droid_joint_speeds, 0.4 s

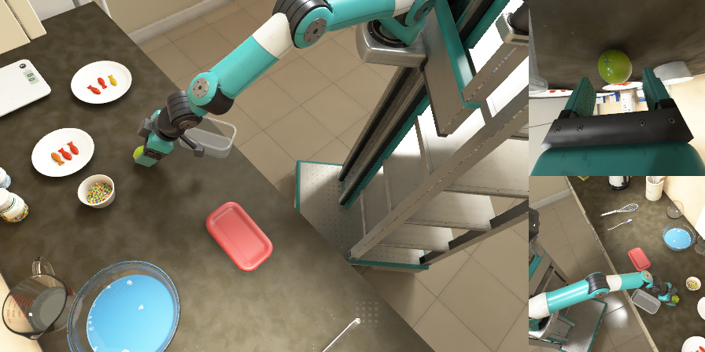R joints -37 75 52 19 19 20, 849 256 967, 60 5 -80, -9 100 0, 71. Torso joints 818. Camera 582 713 1696, -4 -49 -87, -99 -6 8

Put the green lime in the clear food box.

[0.03, 0.31, -0.45, 0.00, 0.13, -0.07, 0.25, 0.000]
